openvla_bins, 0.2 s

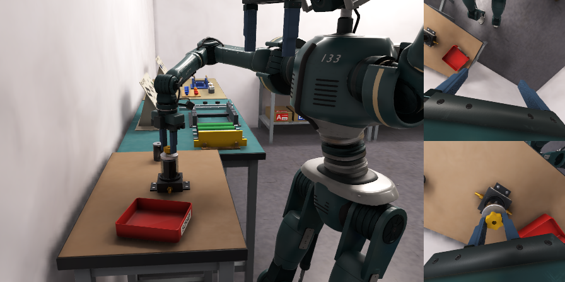R -141 24 1177, 0 95 31, 75 21 -63, 34. L 99 -166 635, 0 95 31, 43 28 -86, 110. Base. Camera 527, 0 -95 -31

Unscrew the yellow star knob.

128 128 128 128 127 127 109 128 128 128 128 128 128 255 128 128 128
